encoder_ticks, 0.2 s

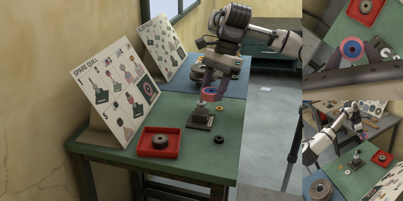R joints 25 103 -70 109 92 -93 -124, 674 272 184, 30 18 -94, 51 -86 0, 55. Torso joints 586. Camera 820 976 545, 4 -88 -47, -100 -2 -6
2327,3218,1246,3292,3094,995,637,55,586

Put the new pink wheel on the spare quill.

2418,3210,1265,3340,3108,980,664,45,587
